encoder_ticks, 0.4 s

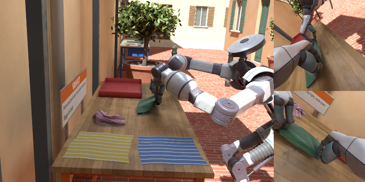R joints 130 41 -84 117 58 -84 73, 743 -48 933, 4 0 -100, 100 6 4, 0, tips 23 53 151, 30 70 154, 6 66 152. L joints 112 49 -59 97 108 -81 -41, 742 168 943, 1 -3 -100, -5 100 -3, 0, tips 22 -52 151, 30 -70 153, 7 -69 153. Torso joints 271. Base. Camera 881 1900 1459, 0 -97 -26, -100 -2 4
3522,2510,1093,3381,2710,1087,2878,0,23,53,151,30,70,154,6,66,152,3325,2605,1374,3148,3276,1123,1583,0,22,-52,151,30,-70,153,7,-69,153,271,0,0,2048

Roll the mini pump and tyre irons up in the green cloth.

3496,2517,1082,3400,2681,1093,2896,0,24,66,145,30,57,149,6,64,151,3293,2617,1367,3167,3264,1150,1573,0,24,-65,146,29,-59,149,7,-66,151,271,0,0,2048
